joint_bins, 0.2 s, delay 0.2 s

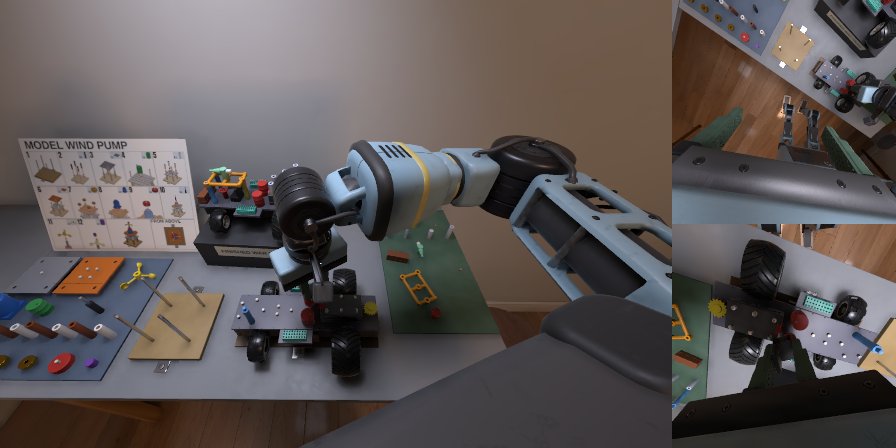R joints 113 26 -89 114 -93 91 77, 419 -68 135, 0 0 -100, -18 98 0, 23. L joints 158 46 -84 105 -50 115 -110, 367 225 464, 0 0 -100, 0 -100 0, 110. Torso joints 407. Base. Head -20 45. Camera 190 -28 535, 67 -24 -71, -34 -94 0

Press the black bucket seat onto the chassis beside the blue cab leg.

123 112 125 110 122 126 163 0 128 128 128 128 128 128 128 255 128 128 128 128 128 128
